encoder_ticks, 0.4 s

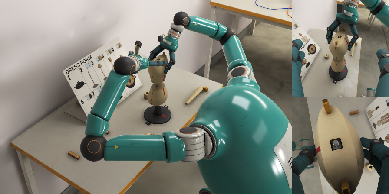R joints 99 83 -31 115 -61 80 -104, 464 -140 1010, 12 60 -79, 97 -22 -2, 73, tips 0 -49 145, 12 40 146, -12 44 147. L joints 104 69 -24 122 -72 58 -83, 432 0 1130, 19 -90 -39, -98 -20 -1, 126, tips 0 75 145, 12 -74 147, -12 -74 147. Torso joints 322. Base. Camera -293 1075 1915, 45 -66 -60, -83 -56 0
3171,2997,1695,3354,1358,2956,865,73,0,-49,145,12,40,146,-12,44,147,3236,2829,1773,3435,1227,2709,1106,126,0,75,145,12,-74,147,-12,-74,147,322,0,0,2048

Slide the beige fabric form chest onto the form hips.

3104,3012,1695,3391,1334,2905,845,58,0,-21,142,12,18,143,-12,23,144,3236,2829,1773,3435,1227,2709,1106,126,0,76,145,12,-74,147,-12,-74,147,322,0,0,2048
